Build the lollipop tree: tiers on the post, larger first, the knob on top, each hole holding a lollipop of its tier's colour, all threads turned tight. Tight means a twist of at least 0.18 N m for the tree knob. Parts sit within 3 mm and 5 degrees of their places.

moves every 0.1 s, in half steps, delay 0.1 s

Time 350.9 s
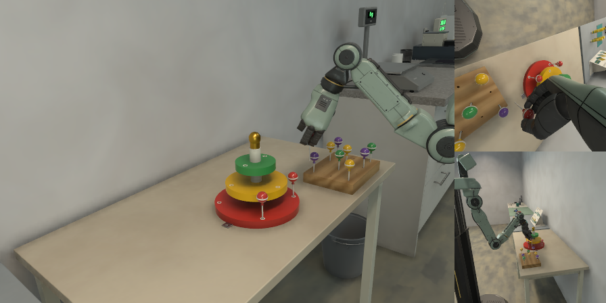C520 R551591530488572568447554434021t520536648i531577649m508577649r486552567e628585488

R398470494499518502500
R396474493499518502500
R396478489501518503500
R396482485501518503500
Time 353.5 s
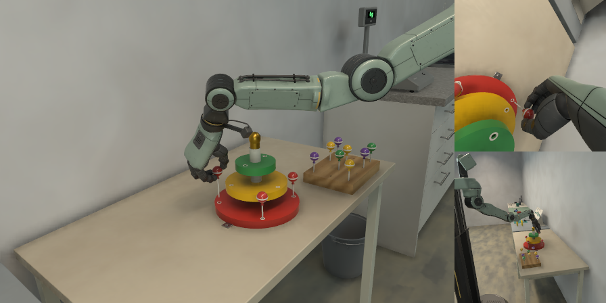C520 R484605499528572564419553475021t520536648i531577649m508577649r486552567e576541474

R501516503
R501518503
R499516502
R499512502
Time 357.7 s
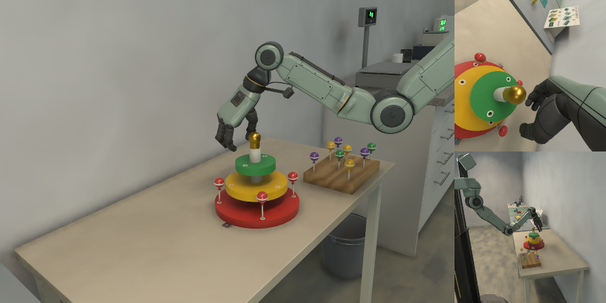C520 R506590521500589545414523455040t519527648i531586650m508586649r487548580e605571493

R597506548491492513500
R599510544493492514500
R600514541495492515500
R600516536497490516500
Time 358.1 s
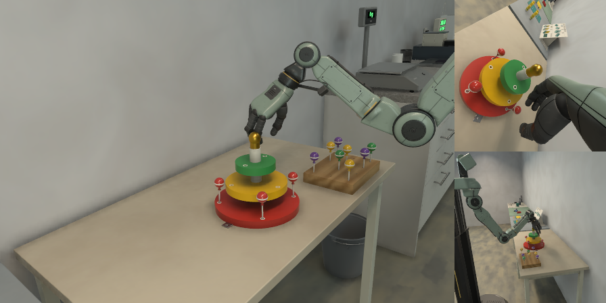C520 R527591530486591539415509448040t519527648i531586650m508586649r487548580e625582495

R600516532498490517500
R601518530499490515500
R602522528502488514500
R603522526504486515500
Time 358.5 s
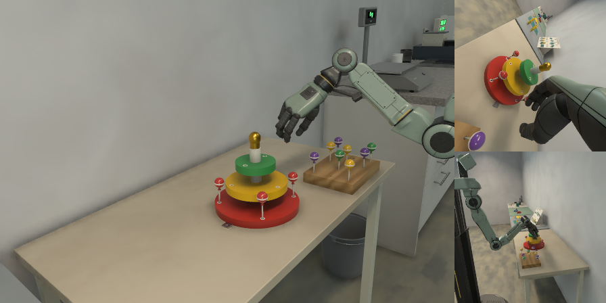C520 R546593536472589537418498442040t519527648i531586650m508586649r487548580e641588492

R604522524505486516500
R600522523505486516500
R599522522506484514500
R599522522508484515500
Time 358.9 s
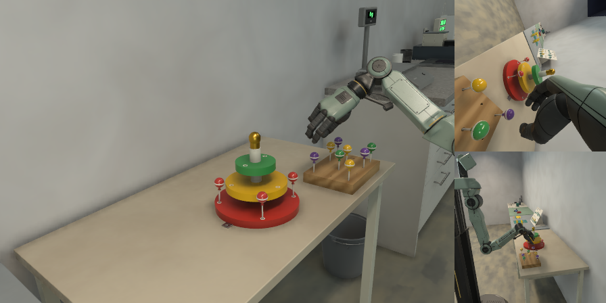C520 R571598541454582536428490432040t519527648i531586650m508586649r487548580e660592481

R597522521508484515500
R597522521509482513500
R596522523512482512500
R584524524510484512500
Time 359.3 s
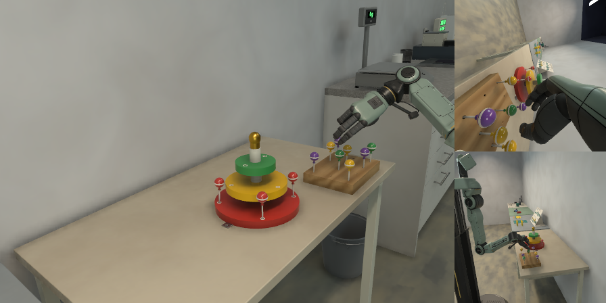C520 R592602545440572534440487421040t519527648i531586650m508586649r487548580e664593475

R561522521505488507500
R536516518503492504500
R515508510
R503504504501500498500
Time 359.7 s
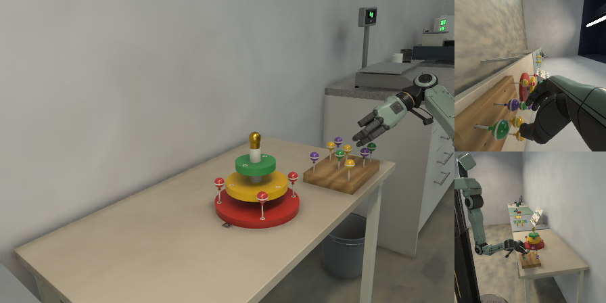C520 R603605549432566532447486416040t519527648i531586650m508586649r487548580e664592477

R500502500
hold
hold
hold
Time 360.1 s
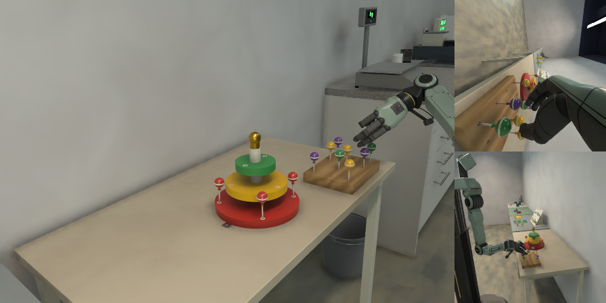C520 R603605549433567532447487416040t519527648i531586650m508586649r487548580e664592477

hold
R486512506
R471526513
R467534517
R468534515t500501500i500499500m500499500
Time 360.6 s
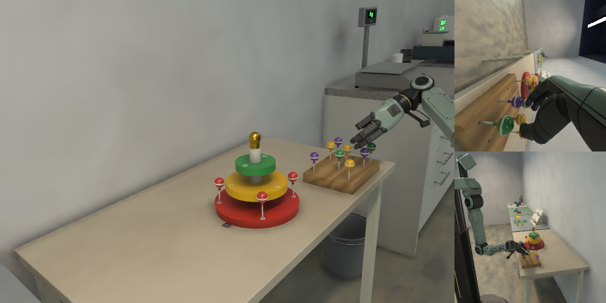C520 R599609551433567532447487416040t519527648i531586650m508586649r487548580e664592479

R475524510t500504500i500496500m500496500
R486514506t500507500i500492500m500492500
R494506504t500510500i500490500m500490500
Rt500509500i500494500m500491500
